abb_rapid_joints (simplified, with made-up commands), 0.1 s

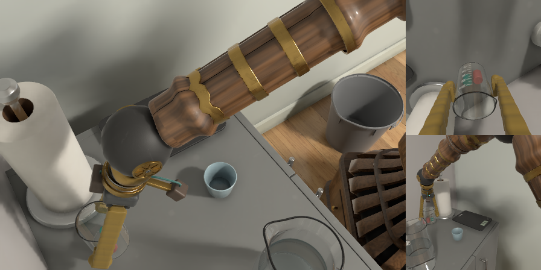R joints -21 32 86 -6 43 20, 989 343 84, 33 6 -94, -7 100 3, 86. Camera 780 617 844, 3 -55 -83, -100 -4 -1
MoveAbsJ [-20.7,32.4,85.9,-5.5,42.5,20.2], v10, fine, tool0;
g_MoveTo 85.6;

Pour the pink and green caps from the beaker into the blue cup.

MoveAbsJ [-20.6,32.3,84.0,-4.4,48.2,28.1], v100, fine, tool0;
g_MoveTo 76.0;
